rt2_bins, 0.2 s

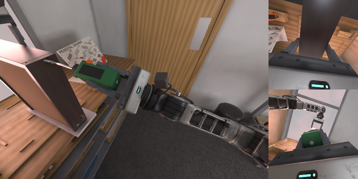R 346 61 400, 27 89 36, 75 -43 50, 42. L 520 387 412, 1 4 -100, -88 47 0, 87. Base. Camera 124 -8 541, 75 -8 -66, -10 -99 0

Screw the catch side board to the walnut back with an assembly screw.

0 128 128 128 128 128 128 181 128 128 128 128 128 128 103 128 128 128
